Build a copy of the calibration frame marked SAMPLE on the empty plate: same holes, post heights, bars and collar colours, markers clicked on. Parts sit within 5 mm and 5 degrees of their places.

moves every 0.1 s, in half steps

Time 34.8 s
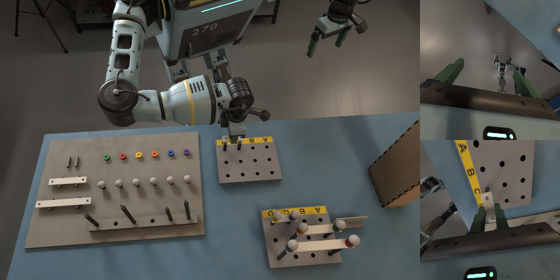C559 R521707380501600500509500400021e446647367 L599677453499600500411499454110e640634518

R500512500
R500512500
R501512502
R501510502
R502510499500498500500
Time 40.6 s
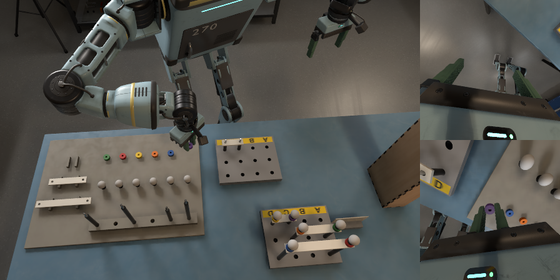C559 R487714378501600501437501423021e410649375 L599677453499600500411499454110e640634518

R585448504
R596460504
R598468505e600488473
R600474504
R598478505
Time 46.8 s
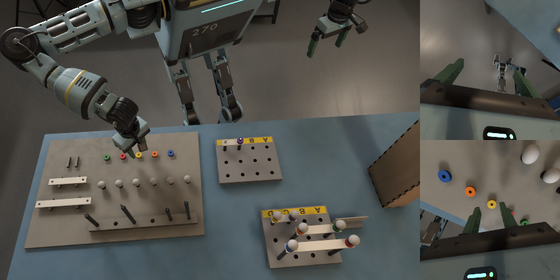C559 R440722374501600500437501423042e376639404 L599677453499600500411499454110e640634517

R496526495
R499522498
R500516500
R500510500
hold
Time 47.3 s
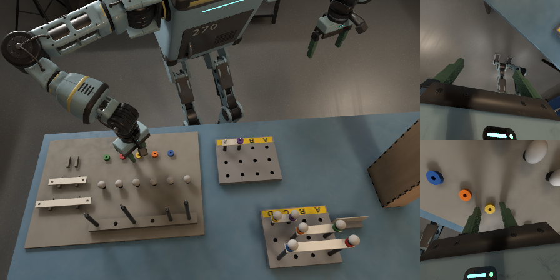C559 R440727373500600501437501423042e377640402 L599677453499600500411499454110e640634517

R500502500
R500500500500500500460
R500500500500500500460
R500500500500500500463
hold
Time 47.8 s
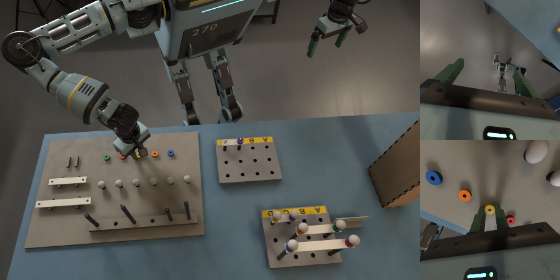C559 R440727373500600501437501423021e377640402 L599677453499600500411499454110e640634517

hold
hold
R500476500
R506452499
R538444503
R573450507
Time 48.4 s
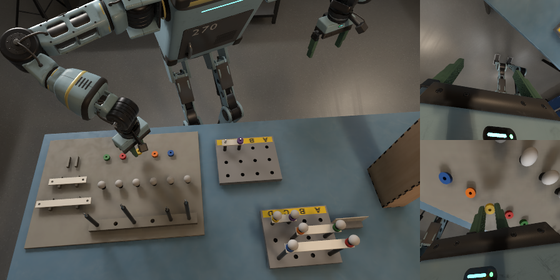C559 R443719373501600500437501423021e376639402 L598677453499600500411499454110e640634517

R595456506e552516435
R601462506e564512428
R603464505
R604468509
R604472509
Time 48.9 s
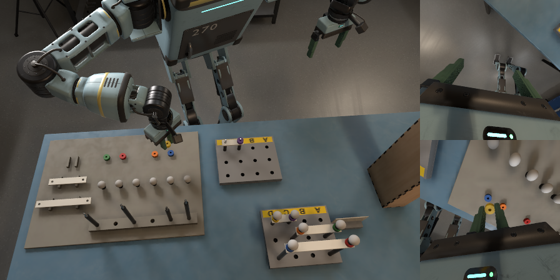C559 R470709375500600501437501423021e394643384 L599677453499600500411499454110e640634517

R606474508
R606474508
R604476509e604500454
R604478509e606496462
R604482509e607498470
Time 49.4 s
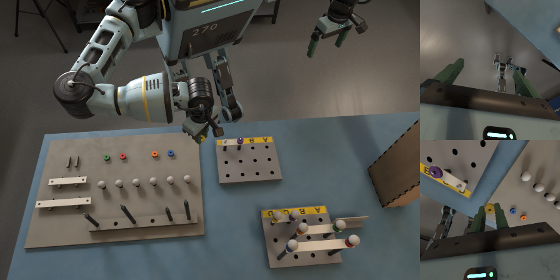C559 R498702377500600501437501423021e422645370 L599677453500600500411499454110e640634517

R595492508499500498500
R582502508
R556512504
R531520501
R513516501
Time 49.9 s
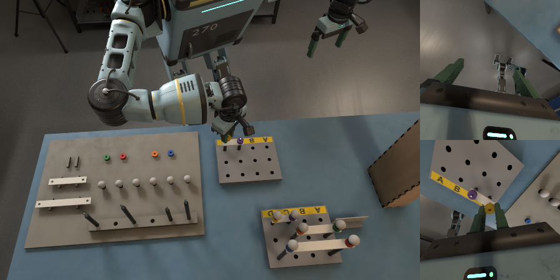C559 R517703378501600501437501423021e441647367 L599677453499600500411499454110e640634517

hold
hold
hold
R498502501
R495504504
R492504506
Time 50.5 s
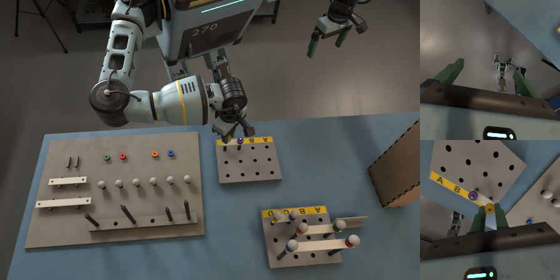C559 R517705379501600501437502423021e441648367 L599677453499600500411499454110e640634517

R490504507
R492506506
R495508504
R498510501
R500512500
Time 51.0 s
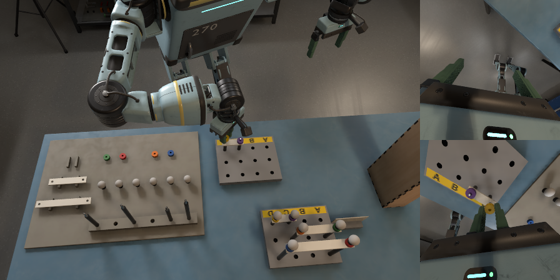C559 R515707380501600501437501423021e439649367 L599677453499600500411499454110e640634518

R500512500
R500512500
R500512500
R500512500
R500510500
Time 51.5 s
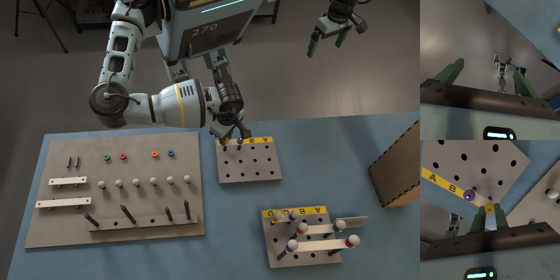C559 R515710380501600501437501423021e439651367 L599677453499600500411499454110e640634518

R500510500
R500512500
R500510500
hold
hold
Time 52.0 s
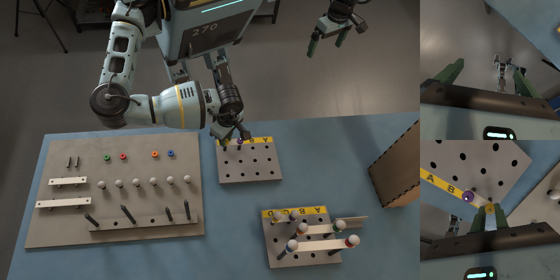C559 R515712380501600501437501423021e439652368 L599677453499600500411499454110e640634517

R500502500500500500512
hold
hold
hold
R502486499
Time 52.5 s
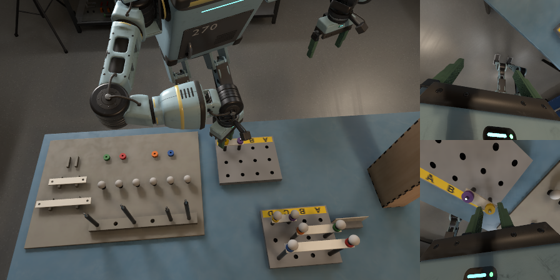C559 R515712380501600501437501423033e439652368 L599677453499600500411499454110e640634517

R502462499e502474495
R487450486500500500512
R462458462
R439478442
R428504431
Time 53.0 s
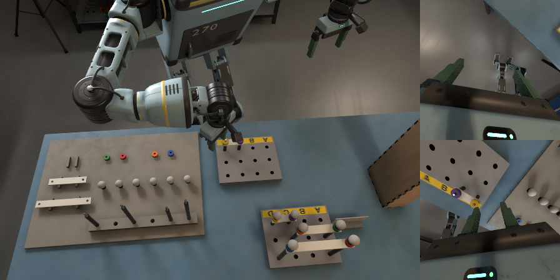C559 R508703373501600501437501423045e431646368 L599677453499600500411499454110e640634518

R426524428
R426530426
R431532432e446498517
R439536442501500502500
R455534457
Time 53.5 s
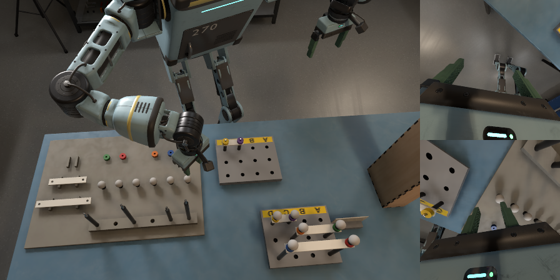C559 R489710355501600502437502423045e415646372 L599677453499600500411499454110e640634518

R471534474
R487524486
R496512495498500501500
hold
hold
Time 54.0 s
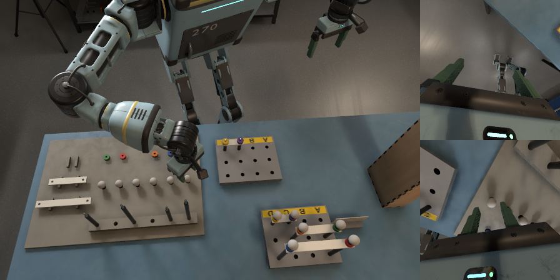C559 R485716351500600501437501423045e413648373 L599677453499600500411499454110e640634517

hold
R497516497
R494532496
R495538498
R497534499
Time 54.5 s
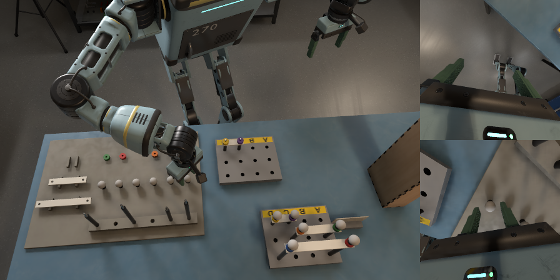C559 R484721350500600501437501423045e413650374 L599677453499600500411499454110e640634517

R500526500
R500516500
R500506500
R500502500
R500500500500500500460
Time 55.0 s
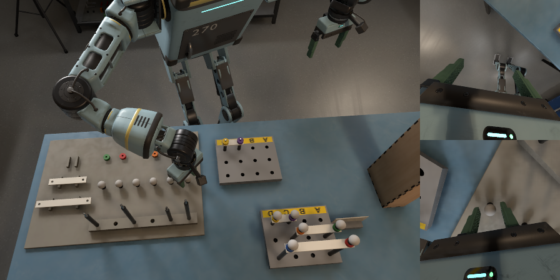C559 R484725350500600501437501423045e414652374 L599677453499600500411499454110e640634517

R500500500500500500460
R500500500500500500460
hold
hold
hold
R500474500
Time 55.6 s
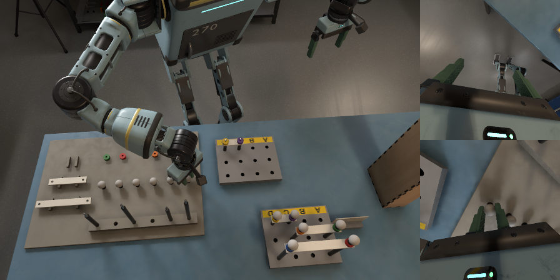C559 R484725350500600501437501423023e414652374 L599677453499600500411499454110e640634517

R503448503
R528434518e511472491
R556438537e534476483
R576444547500500500500e552484479
R582454556e563492479
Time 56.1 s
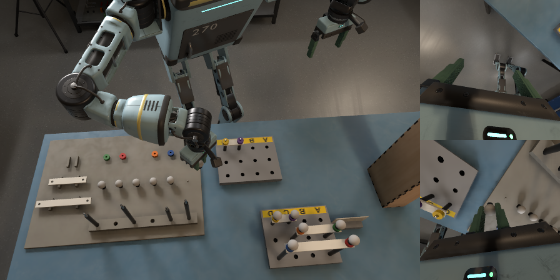C559 R497708358500600501437501423023e420647371 L599677453499600500411499454110e640634518

R584460557e572492479
R585466559
R587466558
R586470556
R578480553
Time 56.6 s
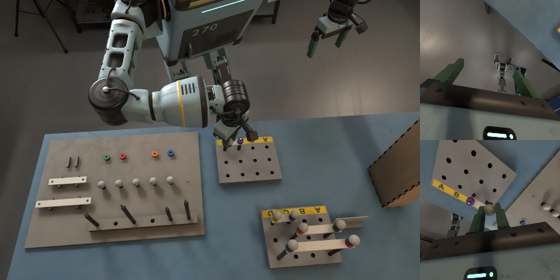C559 R520700374500600501437501423023e441645366 L599677453499600500411499454110e640634517

R566494545499500498500e571496502
R547508532
R528516518
R512516508
hold
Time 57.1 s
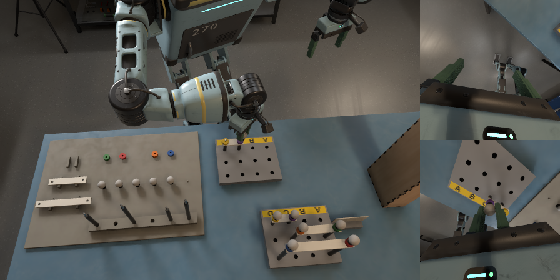C559 R529702380500600501437501423023e453646367 L599677453499600500411499454110e640634517

R500500500
hold
hold
R497502503
R494504507
R492506508
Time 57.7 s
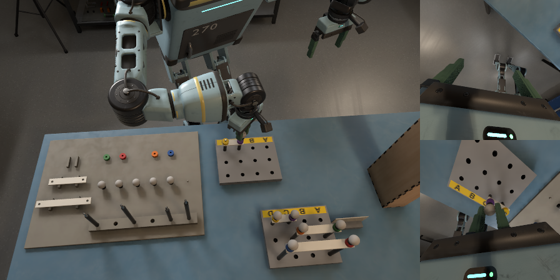C559 R528702381501600501437501423023e453647367 L599677453499600500411499454110e640634518

R493508505
R497510503
R498512501
R500512500
R500512500
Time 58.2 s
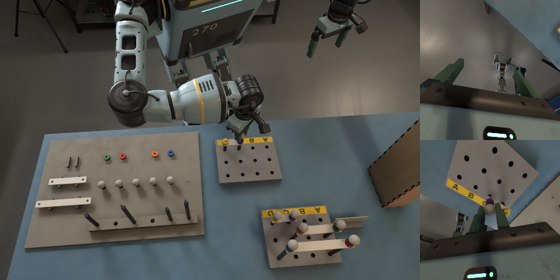C559 R528705381501600501437501423023e452648367 L599677453499600500411499454110e640634518

R500512500
R500510500
hold
hold
R500508500
R500514500
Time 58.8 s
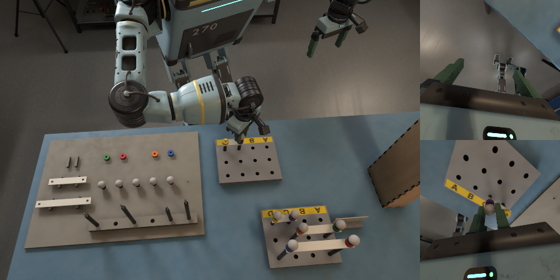C559 R528706381501600501437501423023e452649367 L599677453499600500411499454110e640634518

R500518500
R498520501
hold
hold
R497506499
R497494499
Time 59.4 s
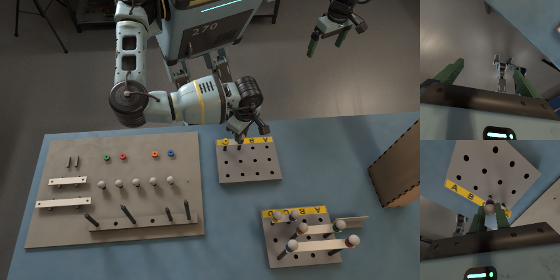C559 R528707381501600501437501423023e452649367 L599677453499600500411499454110e640634518

R499492498
hold
hold
hold
R500504500
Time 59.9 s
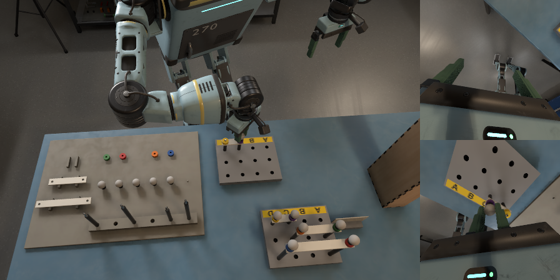C559 R528706381501600501437501423023e452649367 L599677453499600500411499454110e640634518

R500508500500500500513
hold
hold
hold
R500496500
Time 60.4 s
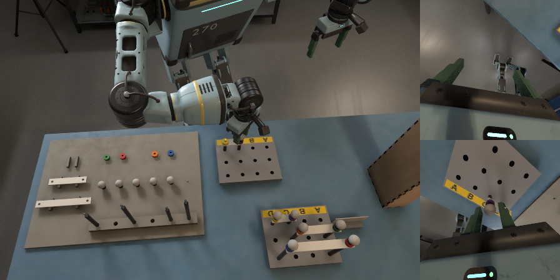C559 R528707381501600501437501423036e452649367 L599677453499600500411499454110e640634518

R500474500
R497450497500500500509
R473442483e473464492
R445452470e442466493
R421478454
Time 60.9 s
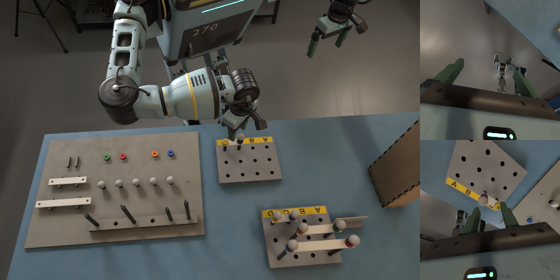C559 R522696378501600501437501422045e446643366 L599677453499600500411499454110e640634517

R409504446
R404522446
R404526446501500502500
R406528445
R406532445e418500527
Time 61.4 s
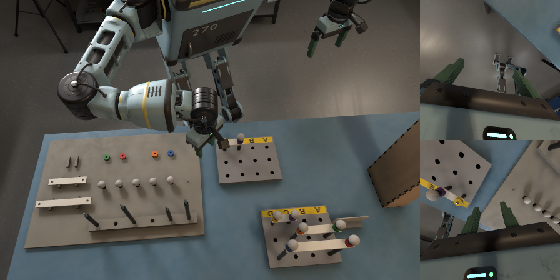C559 R496700364501600501437501423045e420644370 L599677453499600500411499454110e640634518

R407536447e423496529
R409540448
R422542456
R436542463
R459540477
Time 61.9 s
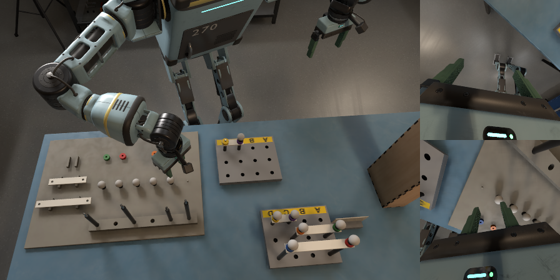C559 R476710352501600501437501423045e403645378 L599677453499600500411499454110e640634518

R479534487
R491520495
hold
R500500500
hold
hold
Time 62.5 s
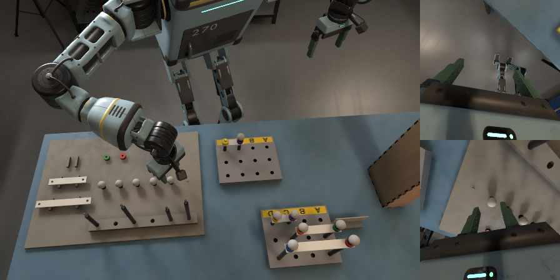C559 R471715350501600501437501423045e402647379 L599677453499600500411499454110e640634517

hold
R497516497
R493532494
R496540495
R499536498
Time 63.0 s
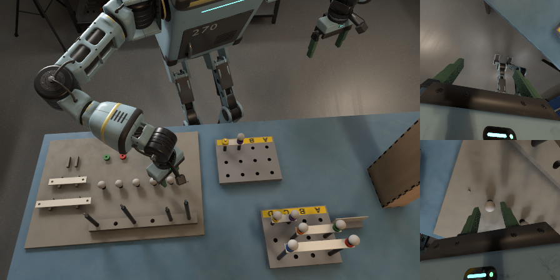C559 R470722349500600501436501423045e402649379 L599677453499600500411499454110e640634517

R500526500
R500514500
R500506500
hold
hold
R500500500500500500460
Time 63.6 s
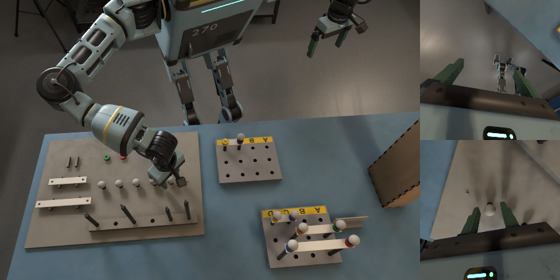C559 R470725349500600501436501423045e403650379 L599677453499600500411499454110e640634517

R500500500500500500460
R500500500500500500460
hold
hold
hold
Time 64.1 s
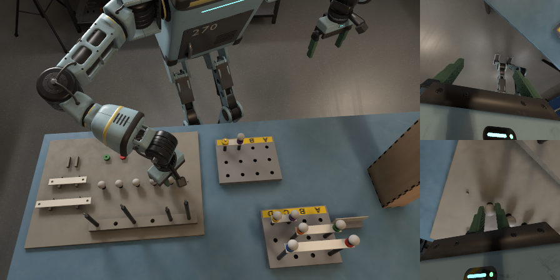C559 R470725349500600501436501423023e403650379 L599677453499600500411499454110e640634517

R500476500
R503450503e497474497
R524436514e508476492
R546438530e522484486
R564446542
